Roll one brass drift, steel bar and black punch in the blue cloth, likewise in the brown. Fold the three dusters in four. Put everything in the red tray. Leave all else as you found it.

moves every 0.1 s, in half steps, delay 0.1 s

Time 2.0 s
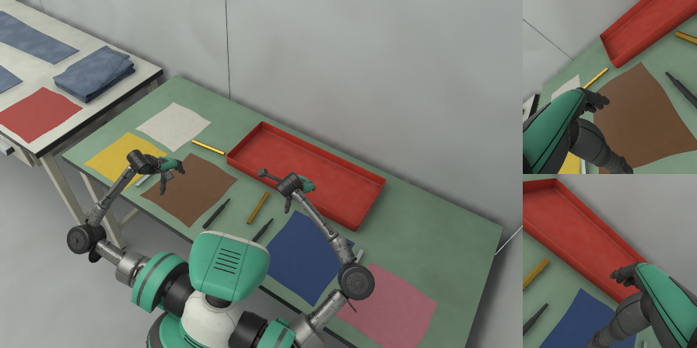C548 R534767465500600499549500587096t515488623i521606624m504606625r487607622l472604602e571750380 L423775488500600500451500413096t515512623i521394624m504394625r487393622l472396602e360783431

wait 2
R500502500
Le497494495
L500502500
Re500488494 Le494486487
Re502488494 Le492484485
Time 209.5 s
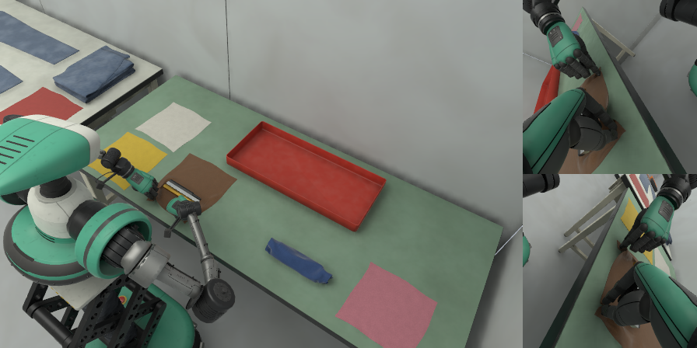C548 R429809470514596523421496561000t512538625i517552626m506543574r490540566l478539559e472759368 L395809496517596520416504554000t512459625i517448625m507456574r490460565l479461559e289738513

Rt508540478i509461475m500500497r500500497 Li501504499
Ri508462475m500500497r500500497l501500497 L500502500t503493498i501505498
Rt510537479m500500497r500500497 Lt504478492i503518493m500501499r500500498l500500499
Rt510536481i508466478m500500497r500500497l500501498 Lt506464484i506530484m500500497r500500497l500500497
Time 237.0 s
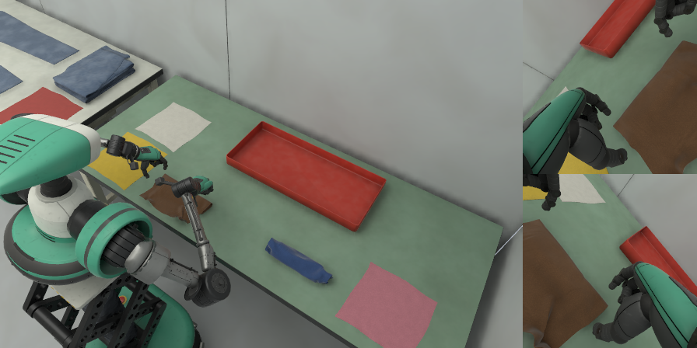C548 R446792484502600502530498596040t515509624i515584625m507543574r490541566l479539560e468768382 L401792516501600503420503440039t515491625i515416626m506457574r490460566l479461559e296739516

R509504511499528502500 L513504511497474501500
R505506510497524501500 L511504506497478501500e529506508
R504504508497520501500 L509504505497482501500
R504504508499514502500 L507502504497486501500
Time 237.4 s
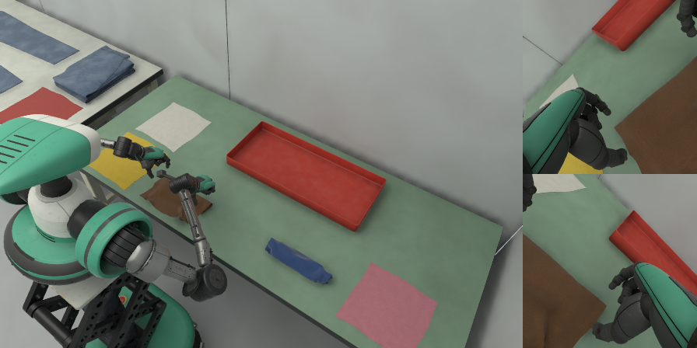C548 R448793486501600500547499588040t515509624i515584625m507543574r490541566l479539560e465771387 L404793517500600501431501427039t515491625i515416626m506457574r490460566l479461559e302742517

R503502505499510502500 L505500504499490502500
hold
R500500500500502500500 L500500500500498500500
hold
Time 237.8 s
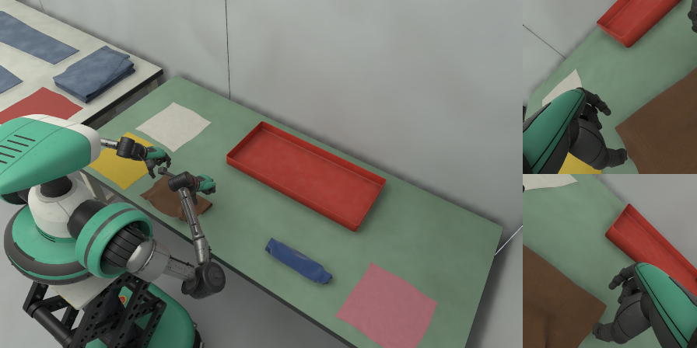C548 R448794487500600500553500585040t515509624i515584625m507543574r490541566l479539560e463773389 L405793518500600500436500423039t515491625i515416626m506457574r490460566l479461559e305743518

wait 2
Lt500503500i501496500m500500505r500500501
Lt499510500i502489500m499495523r500501515l501503506
Lt500516499i504486500m498471543r499489540l500498529
Lt500517498i505487499m497449542r495451552l496473546
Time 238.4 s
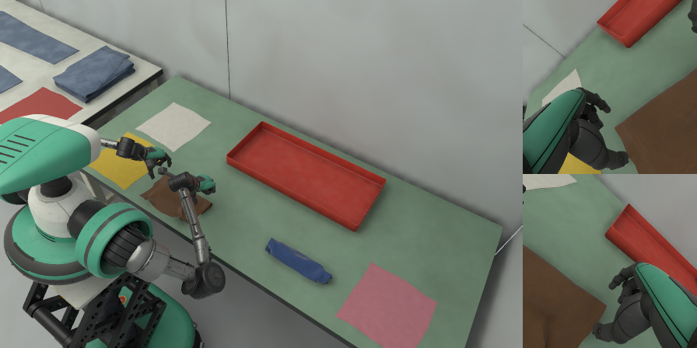C548 R448794487500600500553500585040t515509624i515584625m507543574r490541566l479539560e463773389 L405793518500600500436500423051t515497625i517408626m506455591r490462577l479463564e305743518

Lt500512498i504491499m499445524r498435536l493440535
Lt500506499i502493498m501471506r499449512l494443513
Lm501485500r501480499l497466496
Lr501493498l500488496
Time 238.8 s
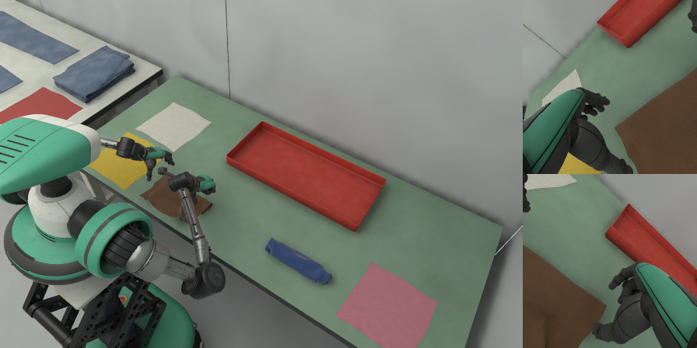C548 R448794487500600500553500585040t515509624i515584625m507543574r490541566l479539560e463773389 L405793518500600500436500423096t515512623i521396625m504400626r487398623l473404607e305743518

Li500497499m500495500r500496499l499494497
Rt500499500i500502500m500500502 Ll499495497
Rt500494501i501508501m499501515r500497507l500499502 Lr500499500
Rt500486500i503512501m498518538r499505532l501498519
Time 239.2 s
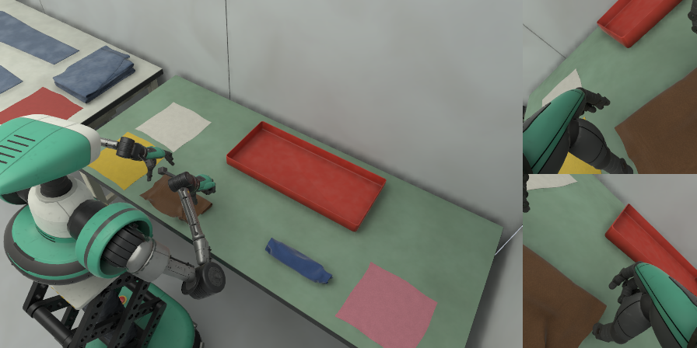C548 R448794487500600500553500585041t515508625i515586626m506543576r490540566l479539560e463773389 L405793518500600500436500423096t515512623i521396625m504394626r487393622l472396602e305743518

Rt500482499i505517499m498550546r497534552l498514541
Rt500486498m499558531r499561544l493547543 Ll500501501
Ri503507498m500543510r500558520l492565520 Ll500500501
Ri501503499m500519500r498528503l493548499
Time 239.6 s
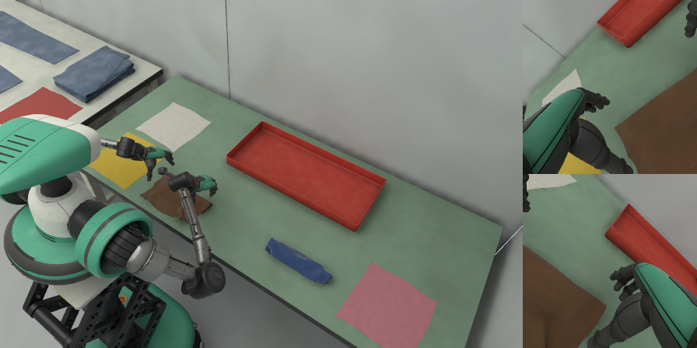C548 R448794487500600500553500585095t515489623i520604625m504595626r489585623l474569609e463773389 L405793518500600500436500423096t515512623i521395625m504394626r488393622l472396602e305743518

Rr499513498l500518495
Rl501505497
Ll500498499
Rt500501500i500495501m500498500r500499500l500498501 L500500500t500493502i500502501m500502500r500502500l500502501
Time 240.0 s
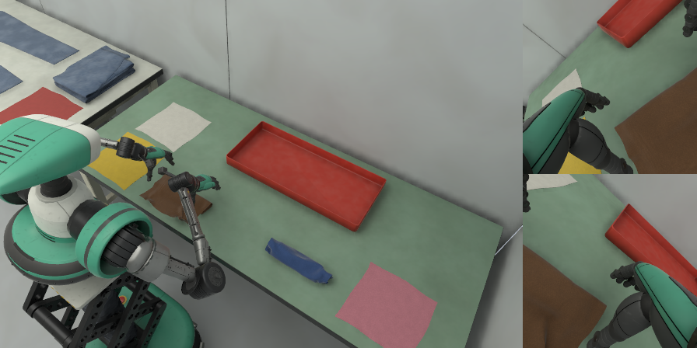C548 R448794487500600500553500585096t515488623i521606624m504606625r488606622l472601604e463773389 L405793518500600500436500423096t515512623i521395625m504394626r488393622l472397603e305743518

R500504500t500504501i500492501m500495500r500495500 L500504500t500490502i500505501m500507500r500507500l500504502
R500508500t500507501i500494501m500495500r500495500 L500510500m500511500r500510500l500503501
R501518498m500495500r500495500 L500518500i500505500m500504500r500505500
R501524498t500506501i500497500m500499500 L500524500i500504500m500504500r500504500l500500501
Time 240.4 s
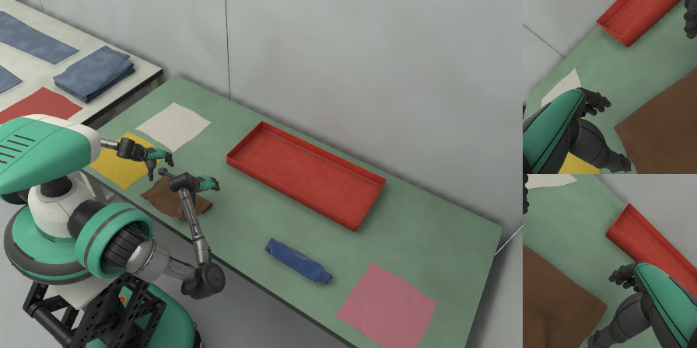C548 R448795487500600500553500585091t515494624i521599625m504601625r488601621l473598606e463773389 L405795518500600500436500423086t515503625i521400626m504402626r488402622l472401605e305743518

R501530498t500501500i500499500m500498500 L500528500i500499500m499500500l500503502
R500530500i500501500 L500530500t500490501i500504501m500504500
R498530499 L500532500t500501500i500501500m500499500l500499500
R498530499t500499500 L500532500t500492501i500506501m500502500l500501500
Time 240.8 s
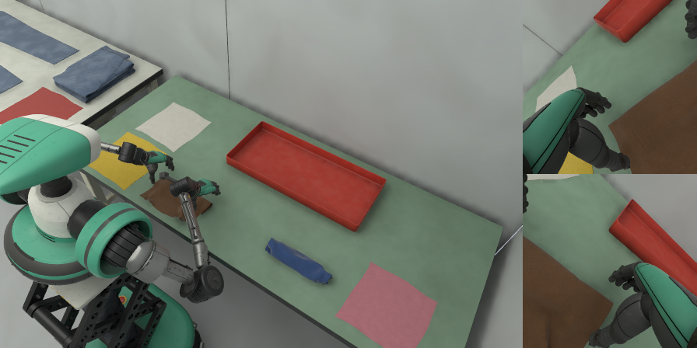C548 R448801487500600500553500585087t515496624i521598625m504599625r488599622l473598606e462774387 L405800518500600500436500423078t515498626i521404626m504405626r488404622l472403606e305745517

R499530497 L500530500t500505499i500498499m500500499
R501528498e501500492 L499528502t500501500i500499500m500501500
R501524498 L500524500t500492500i500504500m500503500
R500518500 L500518500t500503499i500499499m500501500
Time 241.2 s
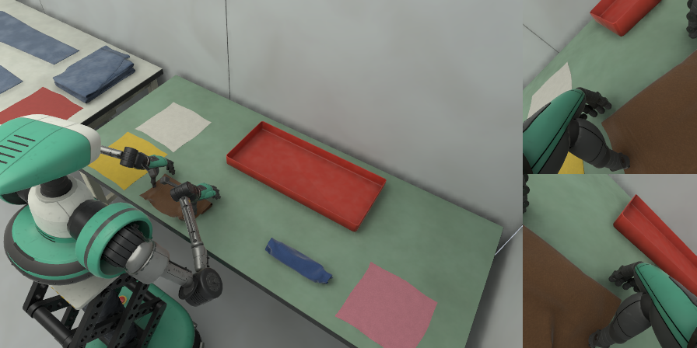C548 R448807486500600500553500585088t515495624i521599625m504599625r488599622l473598606e461774385 L405807518500600500436500423080t515499625i521404626m504405625r488404622l473407608e305748516

L500508500t500497500i500502500m500502500r500506500l500501500
Lt500507499i500497500m500498500r500501500l499496499
R500500500 L500500500i500499500r500499500l499495498
Lr500497500
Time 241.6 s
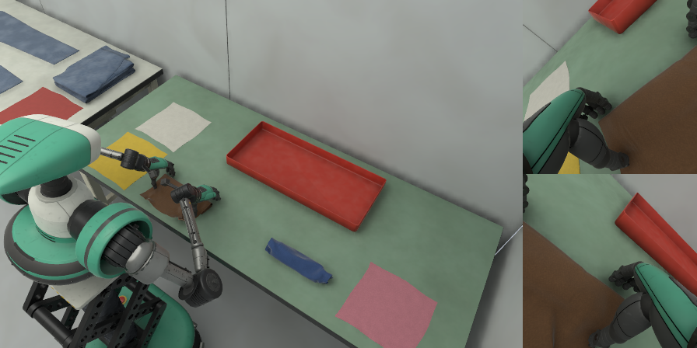C548 R448809486500600500553500585088t515495624i521599625m504599625r488599622l473598606e461775385 L405808518500600500436500423078t515499625i521405626m504406625r488406622l473408608e305749516

hold
hold
Rt500504500i500496500m500495500r500495500l500496502 Lt500497500i500503500m500504500r500505500l500505502
Rt500505500i500495500l500495502 Lt500496500i500504500m500505500
Rt500505500i500495500m500495500r500495500l500495502 Lt500496500i500504500m500505500r500505500l500505502
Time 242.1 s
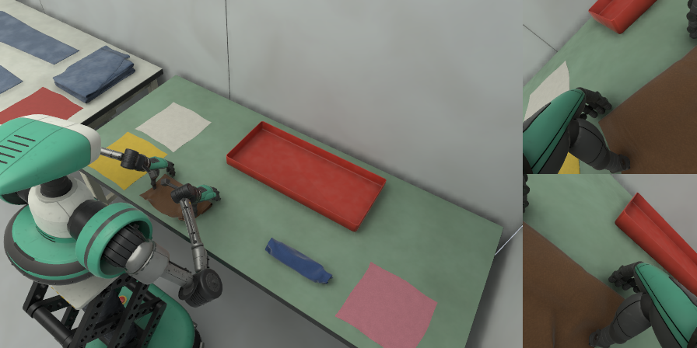C548 R448809486500600500553500585083t515497624i521596625m504596625r488596622l473595607e461775385 L405809518500600500436500423078t515500625i521407626m504407625r488407622l472408608e305749516

Rt500505500i500495500m500495500r500495500l500497501 Lt500496500i500504500m500505500r500505500l500505501
Rt500505500i500495500m500495500r500495500l500494501 Lt500496500i500504500m500505500r500505500
Rt500505500i500495500m500495500r500495500l500493501 Lt500496500i500504500m500505500r500505500l500503500
Rt500505500i500495500m500495500r500495500l500494500 Lt500496500i500504500m500505500r500505500l500503499
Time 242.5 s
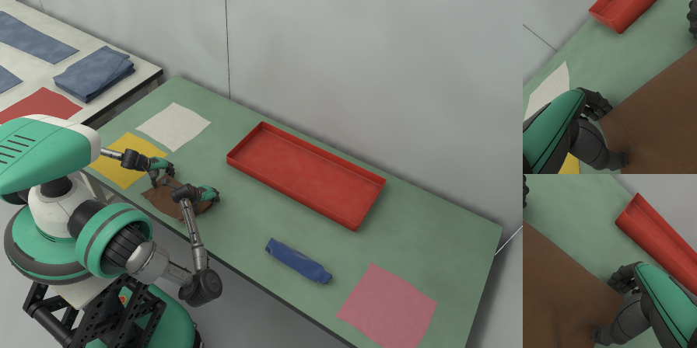C548 R448809486500600500553500585071t515503624i521589625m504590625r488590621l473588609e461775385 L405809518500600500436500423067t515495625i521412626m504413625r488414622l472414610e305749516

Rt500505500i500495500m500495500r500495500l500495500 Lt500496500i500504500m500505500r500505500l500503500
Rt500505500i500495500m500495500r500495500l500495500 Lt500496500i500504500m500505500r500505500l500504500
Rt500505500i500495500m500495500r500495500l500494500 Lt500496500i500505500m500505500r500505500l500505500
Rt500505500i500495500m500495500r500495500l500495500 Lt500496500i500505500m500505500r500505500
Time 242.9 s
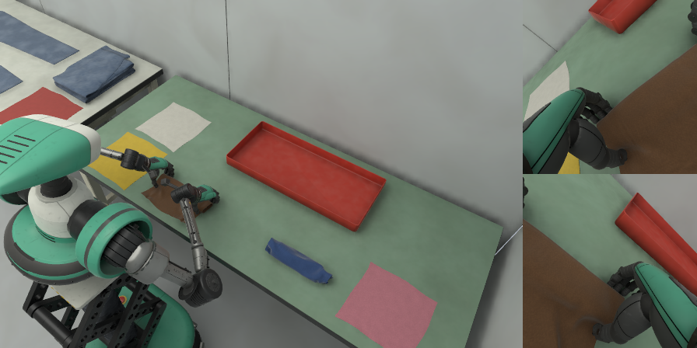C548 R448809486500600500553500585059t515509624i521583625m504583625r488584621l473580609e461775385 L405809518500600500436500423057t515491625i521417626m504420625r488420622l472419609e305749516

Rt500505500i500495500m500495500r500495500l500495500 Lt500496500i500505500m500505500r500505500l500504500
Rt500505500i500495500m500495500r500495500l500495500 Lt500496500i500505500m500505500r500505500l500505500
Rt500505500i500495500m500495500r500495500l500495500 Lt500495500i500505500m500505500r500505500
Rt500505500i500495500m499495500r500495500l500495500 Lt500495500i500505500m500505500r500505500l500505500
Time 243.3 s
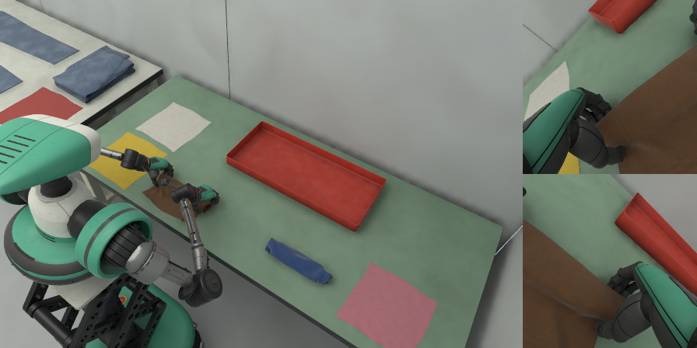C548 R448809486500600500553500585048t515514624i521577625m505577625r488577622l472573609e461775385 L405808518500600500436500423046t515486625i521424626m504426625r488426622l472425609e305749516

Rt500505500i500495500m499495500r500495500l500495500 Lt500495500i500506500m500505500r500505500l500505500
Rt500505500i500495500m500495500r500495500l500495500 Lt500495500i500506500m500505500r500505500l500505500
Rt500505500i500495500m500495500r500495500l500495500 Lt500495500i500506500m500505500r500505500l500505500
Rt500505500i500495500m500495500r500495500l500495500 Lt500494500i500506500m500505500r500505500l500505500
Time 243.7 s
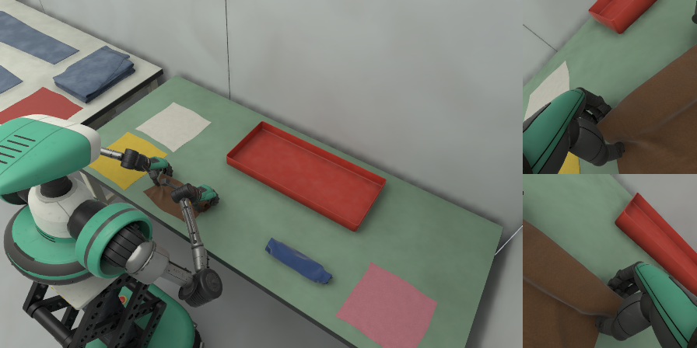C548 R448809486500600500553500585036t515519624i521570625m504570625r488571622l472567609e461775385 L405808518500600500436500423034t515480625i521431626m504433625r488433622l472431609e305749516

Rt500505500i500495500m500495500r500495500l500495500 Lt500494500i500506500m500505500r500505500l500505500
Rt500505500i500494500m500495500r500495500l500495500 Lt500494500i500506500m500505500r500505500l500506500
Rt500505500i500494500m500495500r500495500l500495500 Lt500494500i500506500m500505500r500505500l500506500
Rt500505500i500494500m500495500r500495500l500495500 Lt500494500i500507500m500505500r500505500l501506500
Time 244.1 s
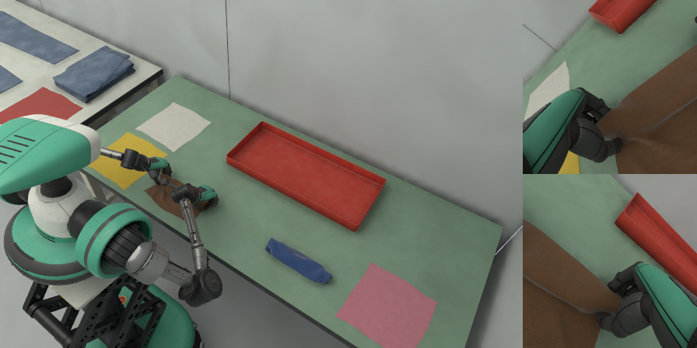C548 R448809486500600500553500585024t515525625i521564626m504564625r488564622l472560609e461775385 L405808518500600500436500423020t515474625i521438626m504439625r488439622l472438609e305749516

Rt500506500i500494500m500495500r500495500l500495500 Lt500494500i500507500m500505500r500505500l501506500
Rt500506500i500494500m500495500r500495500l501495500 Lt500493500i500508500m500505500r500505500l500506500
Rt500506500i500493500m500495500r500495500l501495500 Lt500493500i500508499m500505500r500505500l500506500
Rt500506500i500493499m500495500r500495500l500495500 Lt500493500i500510498m500506500r500505500l500506500
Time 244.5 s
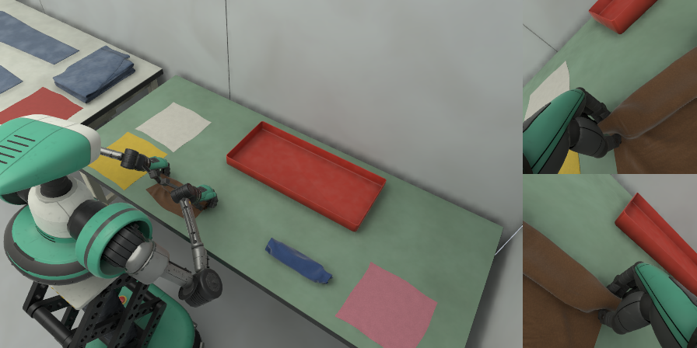C548 R448809486500600500553500585012t515530625i521557626m504558625r488558622l472554609e461775385 L405808518500600500436500423007t515467625i521444627m504445626r488446622l472446610e305749516

Rt500507500i500492499m500495500r500495500l500496500 Lt500492499m500506499r500505500
Rt500507499i500492498m500495499r500495500 Lt500496499m500506499r500505500
Rt500508499m500494500r500495500 Lt501483495i499510497m500504498
Rt500504499i500497499m500494500r500495500 Lt503468487i498517493m501507496
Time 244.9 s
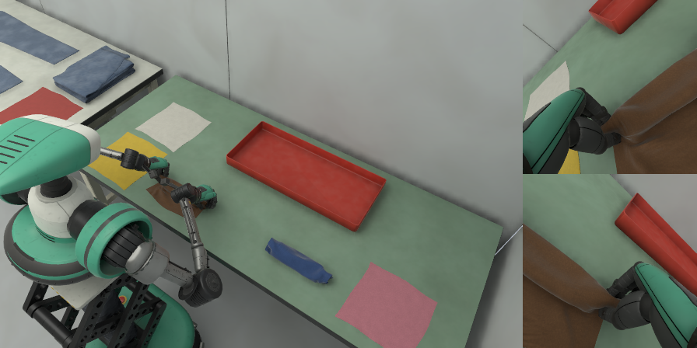C548 R448808486500600500553500585004t515534625i521552626m504553625r488551622l472549609e461775385 L405808518500600500436500423002t515466626i521449626m504450626r488452622l472451610e305748516

Rm500494500 Lt505456477i497524488m501511493
Rt501518494i499490496m501496497
Rt503532487i498482493m501493495 Lt506458477
Rt505544477i497476488m501490492
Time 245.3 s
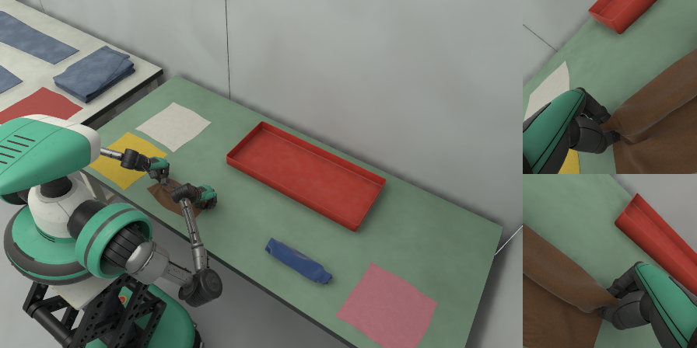C548 R448808486500600500553500585000t516535625i521552626m504550626r488547622l472549609e461775385 L405808518500600500436500423000t515463625i521448626m504451625r488453622l472451610e305749516

Rm501489493 Li497525487
Rm502490495
Rm503492496
hold
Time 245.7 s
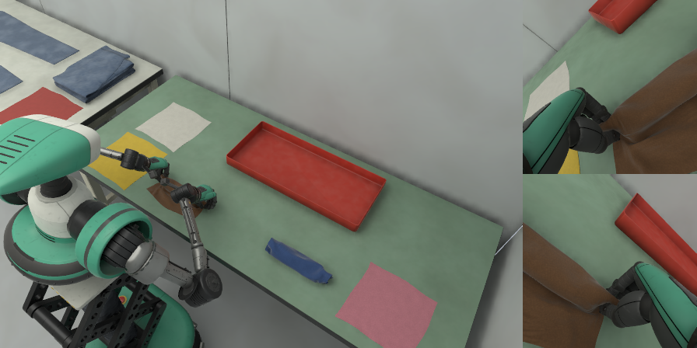C548 R448808486500600500553500585000t516539625i522553626m502547624r488547622l472549609e461775385 L405808518500600500436500423000t515462625i522448626m504451625r488453622l472451610e305749516

hold
hold
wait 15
R500500500 L500496500
R502494501 L500492500
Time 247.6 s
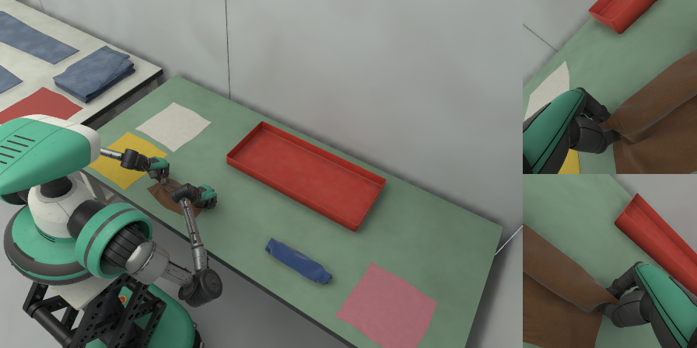C548 R448808486500600500553500585000t519539625i523553627m507549625r488547622l472549609e461775385 L405808518500600500436500423000t515462625i522448626m504451625r488453622l472451610e305749516

R503488503 L501486503
R503482503 L503480503
R505478504501502498500 L503476503503502499500
R505478504503502497500 L503476503503502497500
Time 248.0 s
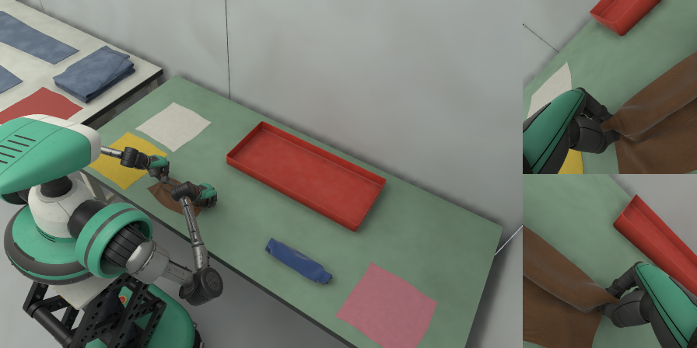C548 R448806487500600500553500585000t519539625i523553627m507549625r488547622l472549609e462774385 L405806519500600500436500423000t515462625i522448626m504451625r488453622l472451610e305748516

R506480506 L503478505503500497500e498488506
R506480506505500497500 L504478506503500497500e501488504
R508480509 L506478508503500497500e501490504
R508478509505500497500 L505478510503500497500
